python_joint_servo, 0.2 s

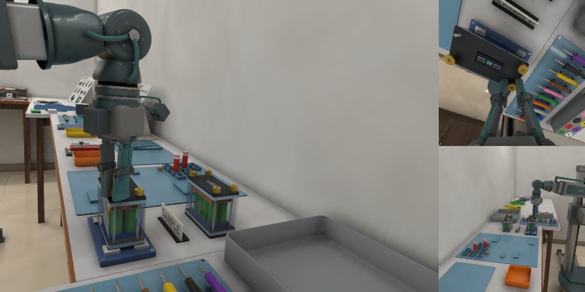R joints 77 98 17 17 0 -98 163, 161 -476 915, 0 0 -100, -87 -50 0, 14. Torso joints 586. Base. Camera -306 -379 1086, 84 -50 -19, -50 -86 9
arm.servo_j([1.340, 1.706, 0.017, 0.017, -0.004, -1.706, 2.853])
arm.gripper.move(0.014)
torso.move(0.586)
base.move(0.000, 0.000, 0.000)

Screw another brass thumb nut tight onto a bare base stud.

arm.servo_j([1.339, 1.706, 0.017, 0.017, -0.004, -1.706, 2.844])
arm.gripper.move(0.029)
